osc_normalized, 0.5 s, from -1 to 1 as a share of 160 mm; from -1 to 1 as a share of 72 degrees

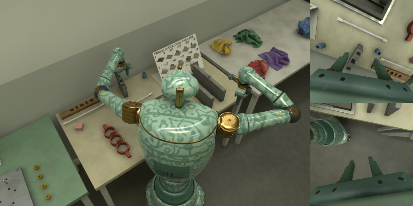R 349 -326 1108, 0 -2 -100, 93 -36 1, 42. L 510 452 1030, 0 -1 -100, -83 56 -1, 74. Base. Camera -687 -74 2221, 63 16 -76, 20 -98 -4

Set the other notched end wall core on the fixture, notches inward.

[0.000, 0.000, 0.000, 0.000, 0.000, 0.000, 0.24, 0.301, 0.237, -0.395, 0.004, 0.004, -0.237, -0.34, 0.000, 0.000, 0.000]
